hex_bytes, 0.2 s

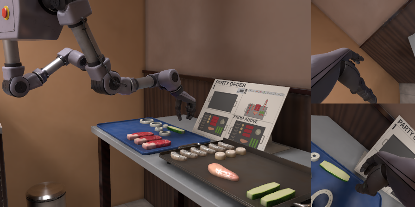R 140 318 1434, 0 100 -1, 83 0 56, 36, tips 15 22 125, 23 73 126, 5 72 126, -11 40 66, -27 37 60. L -322 173 1708, 5 88 48, -40 45 -80, 96, tips 15 12 123, 26 -105 124, 5 -106 125, -16 -106 122, -40 -102 103. Base. Camera 1261, 0 17 98, 100 0 0

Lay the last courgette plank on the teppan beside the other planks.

9BC8379107FE7FC7F2A0A800800800800800800800800800800800800800800800800800800800800800000800800800800800800800800800800800800800800800800800800
